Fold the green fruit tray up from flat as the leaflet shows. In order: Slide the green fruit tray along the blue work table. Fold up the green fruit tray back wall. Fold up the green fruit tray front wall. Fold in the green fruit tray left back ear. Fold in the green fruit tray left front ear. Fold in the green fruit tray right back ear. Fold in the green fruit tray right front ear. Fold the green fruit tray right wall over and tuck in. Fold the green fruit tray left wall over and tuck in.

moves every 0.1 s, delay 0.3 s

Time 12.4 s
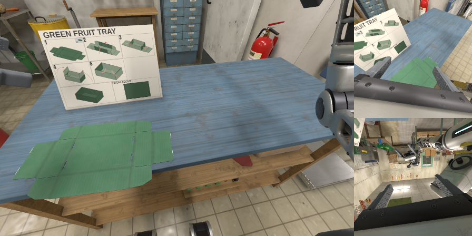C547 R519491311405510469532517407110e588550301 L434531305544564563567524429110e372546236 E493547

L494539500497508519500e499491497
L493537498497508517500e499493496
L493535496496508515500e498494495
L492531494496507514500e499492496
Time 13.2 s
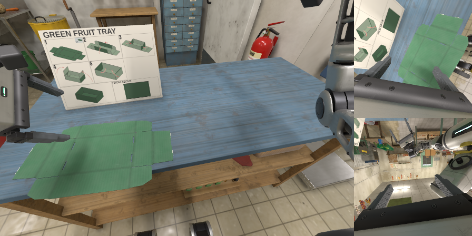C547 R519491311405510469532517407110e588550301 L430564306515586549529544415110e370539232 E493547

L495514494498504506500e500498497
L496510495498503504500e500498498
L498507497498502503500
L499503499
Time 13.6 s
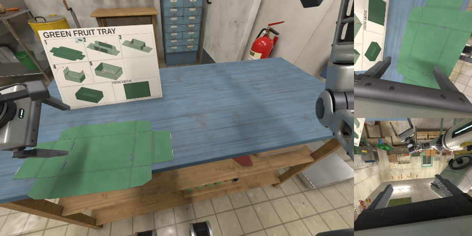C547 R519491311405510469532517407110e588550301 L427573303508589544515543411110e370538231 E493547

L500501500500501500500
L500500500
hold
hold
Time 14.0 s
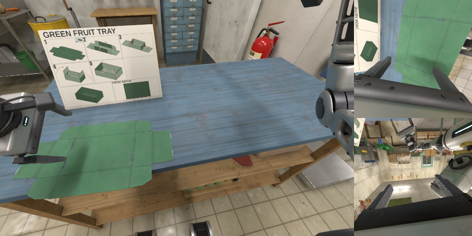C547 R519491311405510469532517407110e588550301 L426575302506590543511542410110e370538231 E493547

R496515503502502494490 L500508500500500500471
R492531507503504489478 L500515500500500500460
R490539509504505486500 L500518500500500500460
R489541510505506485488 L500519499500500500460
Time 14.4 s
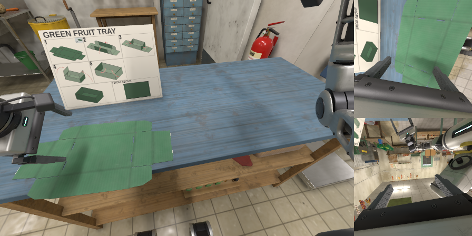C547 R518493312405513470532517407110e589550301 L426577302506590543511542410095e370538230 E493547

R489543510505506484500 L500518499500500500467
R490543510504506484489 L500517500500500500470
R491542510505507484500 L500516500
R491542511505507484488 L500513500
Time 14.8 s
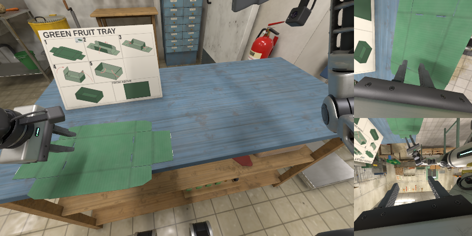C547 R513511316409536480527517405076e592551298 L426585302506590543511542410022e370539229 E493547

R490542510504506484500 L500508499
R490543510504506484488
R491543510505506484500 L500500500
R492543510505506484488
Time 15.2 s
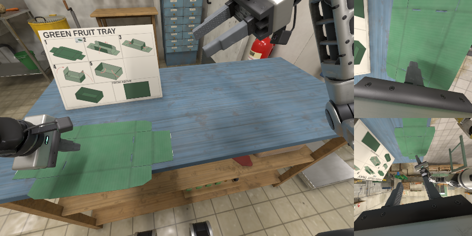C547 R509530321419558491522517404053e593552297 L426590302506590543511542410000e370541229 E493547

R492544511505506484500
R492545510505506484488
R492546510505506484500
R492547510505506484491
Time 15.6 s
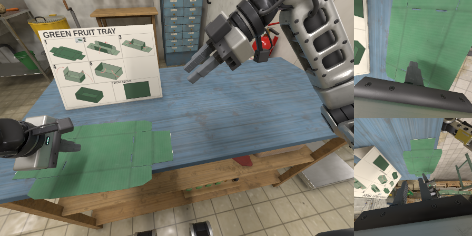C547 R505550325435576503518519403029e591553298 L426591302506590543511542410000e370541229 E493547

R492548510505506484500
R493547509504506485494
R495539507503505488500
R496528505503504492500
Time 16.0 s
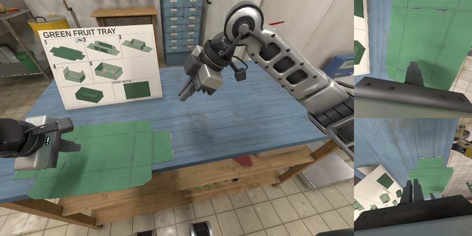C547 R501571330456589514514522404006e586555300 L426590302506590543511542410000e370541229 E493547

R498515503502502496500
hold
hold
hold
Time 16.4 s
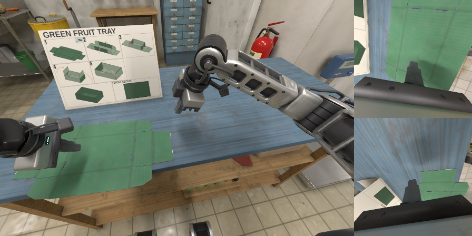C547 R500584332469593520512524404000e581558302 L426590302506590543511542410000e370541229 E493547

hold
R500501506499500499500 L499508499
R501503512498499498500 L499517498
R500504515498499497500 L498524498
R500504515498499497500 L498526498
R501504517497499497500 L499523499
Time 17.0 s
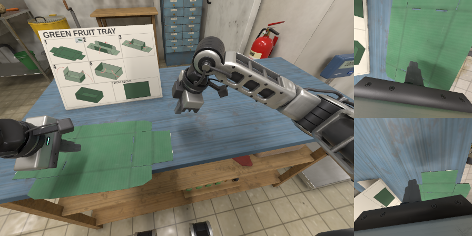C547 R500584334470594519512523404000e580557302 L426593302506590543511542410000e370541228 E493547

R501504520497499497500 L502517501
R501505522497499497500 L512509505500500498500
R501506523497499497500 L524507510498500497500
R501507523496499496500 L535508515497501495500
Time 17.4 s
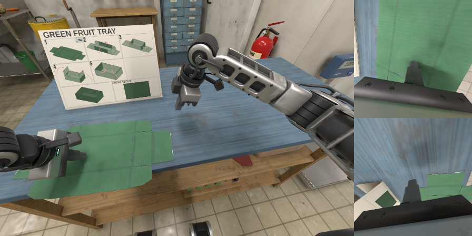C547 R500586341475596514515518403000e575555305 L426603301506590543511542410000e371544228 E493547

R501507523496499496500 L539508518497501494500e514526537
R501505523497499497500 L540507518497502494500
R501506524497499496500 L543507518498502493500
R502507524497499496500 L541507517497501494500
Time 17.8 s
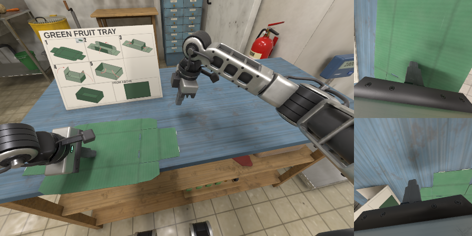C547 R500588351480598508517512402000e568552308 L435603306509591541512540409000e374552240 E493547

R501508522497499496500 L540508517497501494500
R501509520498499495500 L542508518498502494500
R501510519498499494500 L541508517498502494500
R501511517498499494500 L541508517497502494500
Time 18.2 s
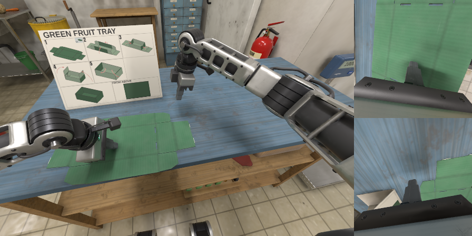C547 R501591361485599503520506402000e559548310 L451603313516591538513536408000e383560256 E493547

R501511515499499494500 L541508517497502494500
R501512509500500494500 L539508516497501495500
R501511504501500495500 L538508516498501495500
R501511501502500495500 L535508514498501496500
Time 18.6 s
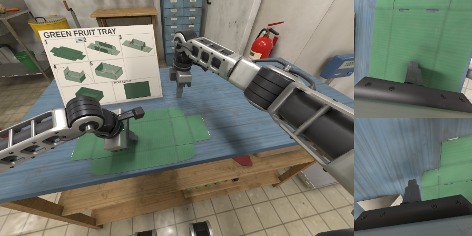C546 R502595369494600499522501402000e545544311 L468603320523591535514532406000e395566268 E493547

R500511500501500495500 L529508510498501497500
R500507500 L518508507
L507508502
L503508501499500499500
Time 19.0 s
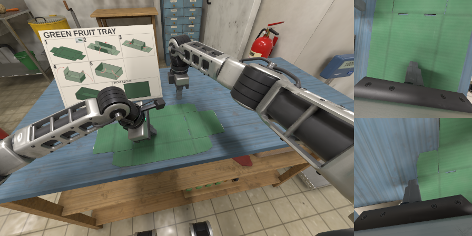C547 R502600370502600501522500402000e541544310 L482602327528590532514529405000e406568276 E493547

hold
L502508500
hold
R500501501
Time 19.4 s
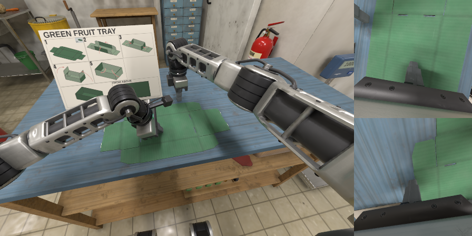C547 R502601370503600501522500402000e540544310 L485602328529590531515528405000e407568277 E493547

R500502501
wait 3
R498500500500499500500 L504508492
R497499500500497500500 L505508485
R496498500500496500500 L504508486
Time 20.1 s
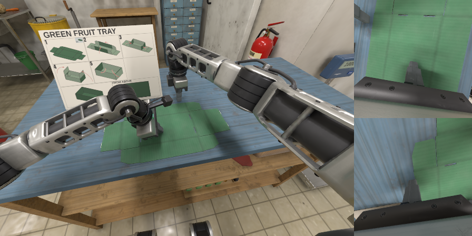C547 R502601370503600501522500402000e540544310 L485602328529590532515528405000e407568277 E493547

R497499499500496500500
R498500500
hold
hold
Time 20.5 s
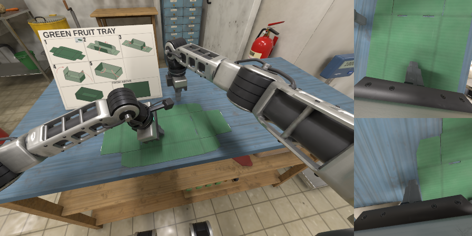C547 R500600369503600501526500404000e539544309 L486602324530590533515529406000e406569276 E493547

hold
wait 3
R501500500
hold
hold
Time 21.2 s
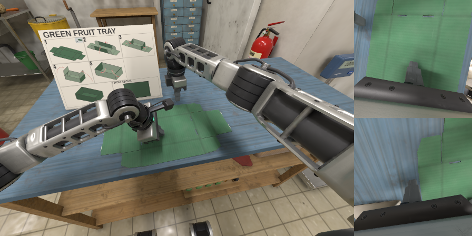C547 R500600369503600501527500404000e539544309 L486602324530590533515530406000e406569276 E493547

hold
R500504500 L500508497
R500508500500499500500 L500508499
R501510500
R501510498
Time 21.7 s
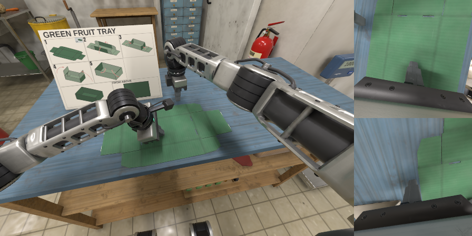C547 R500600369503600501527500404000e540544309 L486602324530590533515530406000e406569276 E493547

R501507496
R501503495
R502501494
R502501494499500501500
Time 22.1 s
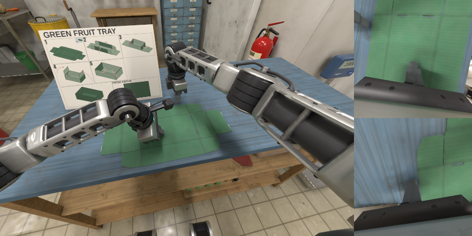C547 R501604368503600501528500404000e541547309 L486602325530590532515529405000e406569276 E493547

R501499494497500507500
R499495495495500514500
R499491495494502518500
R499489494494505518500
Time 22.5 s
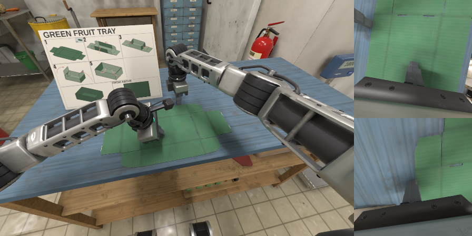C547 R502604367502600501528501404000e547548310 L486602324530590532514528405000e406569276 E493547

R499487492494506517500e524513495
R499485491495506516500e525512494
R500484489496502514500e523509495
R500484488497499511500
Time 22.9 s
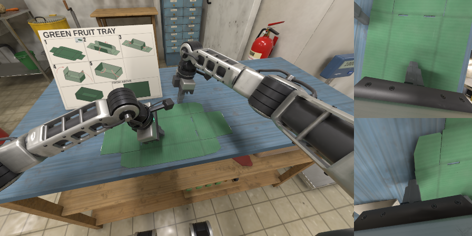C547 R502600365477597496522501402000e558552309 L486602324530590531514528405000e406569276 E493547

R501486485498498506500
R502488482498497502500
R503493476
R505499470
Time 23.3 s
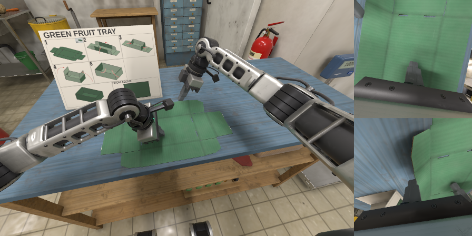C547 R503593361459591493519501402000e567555307 L486603324530590531514528405000e406569276 E493547

R507507463
R509510459
R509508458
R508504461499500499500 L499506501
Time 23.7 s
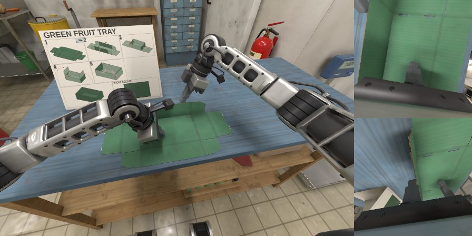C547 R505590350459591492521501402000e577559303 L486603324530590531514528405000e406569276 E493547

R504508478497500496500 L499500501
R498514497495499494500 L499493499499500501500
R493518506 L497492489496498503500
R492520507499500498500 L497495478492496505500
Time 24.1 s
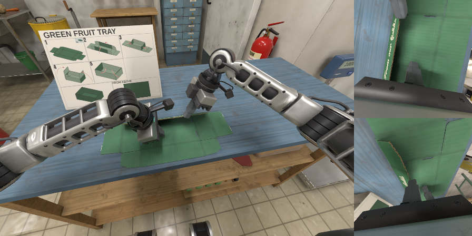C547 R508593333460591491521500402000e586563297 L486602324530590531514528405000e406569276 E493547

R494520505 L497499470489495506500
R496518503500500500500 L496500467488494507500
R499511501 L496500466488494508500
L497500467488494508500e507495508
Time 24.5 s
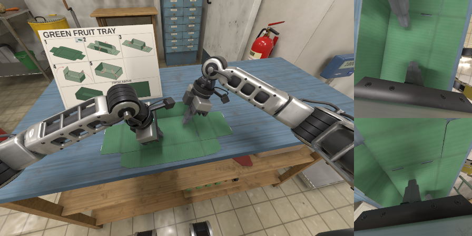C547 R506601334465593487521495402000e581565298 L485600317524594524517521404000e408567277 E493547

L497501467488494509500e506486512
L498502467489495510500e507482514
L501504472493497510500e510483514
R499508500 L503505479496499509500e513487513
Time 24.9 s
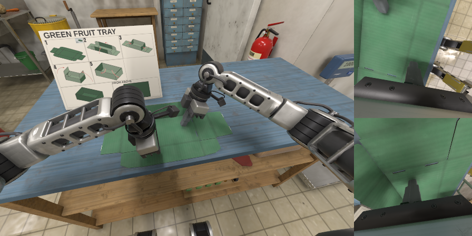C547 R505603335464593488521495402000e581565298 L484600302511599509525506403000e410564281 E493547

L502503489e509492508
hold
L500500501499500500500
hold
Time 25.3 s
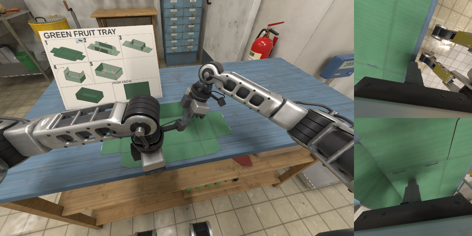C547 R505603335464593488521495402000e581565299 L484602291497600500528501404000e414559286 E493547

L500502501
L498506502500502500500
L496510503500504500500e495496499
L496508505e496491501
